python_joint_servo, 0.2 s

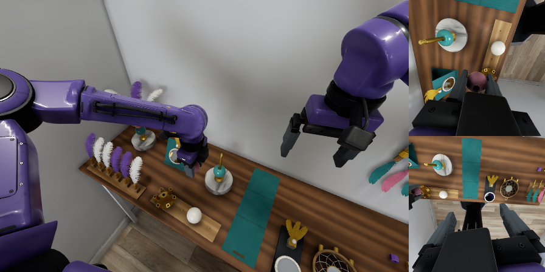R joints 150 39 60 110 100 108 -157, 400 -138 448, 0 0 -100, 0 -100 0, 94. L joints 123 38 54 114 -48 -80 -18, 442 134 231, 0 0 -100, -96 27 0, 39. Torso joints 824. Base. Camera 127 20 741, 67 17 -73, 24 -97 0
right.servo_j([2.618, 0.685, 1.045, 1.914, 1.750, 1.887, -2.739])
right.gripper.move(0.094)
left.servo_j([2.151, 0.656, 0.939, 1.997, -0.838, -1.395, -0.317])
left.gripper.move(0.039)
torso.move(0.824)
base.move(0.000, 0.000, 0.000)

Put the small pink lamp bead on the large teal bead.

right.servo_j([2.618, 0.685, 1.045, 1.913, 1.750, 1.888, -2.741])
left.servo_j([2.063, 0.451, 1.012, 1.686, -0.727, -1.451, -0.375])
left.gripper.move(0.035)
